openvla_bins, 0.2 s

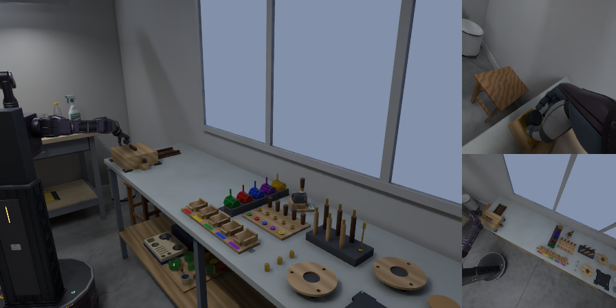R -753 -54 2356, 2 95 31, 54 -27 80, 19, tips 11 18 104, 14 60 105, 6 37 59, -8 35 52, -18 34 47. Base. Camera 732, -2 -95 -31

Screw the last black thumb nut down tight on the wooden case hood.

128 128 128 128 128 128 36 120 133 128 136 123 128 128 128 128 128 128 128 128 128 128 128 128 128
